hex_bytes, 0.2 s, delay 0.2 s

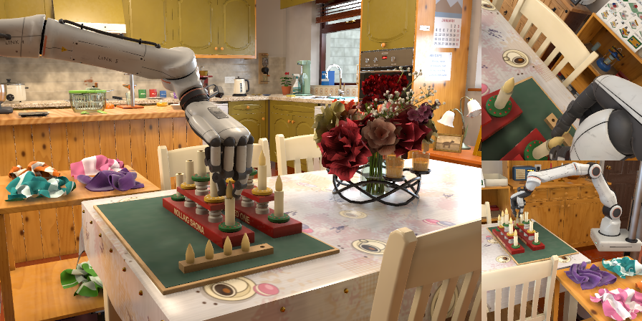R -26 235 961, 0 100 1, 75 1 -67, 1, tips 17 49 177, 28 80 179, 9 64 99, -14 59 88, -31 58 80. Camera 1136, 0 18 98, 100 1 0

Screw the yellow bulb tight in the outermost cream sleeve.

8007FF800800800800FB57D672682A7D48C883A800800800800800800800800800
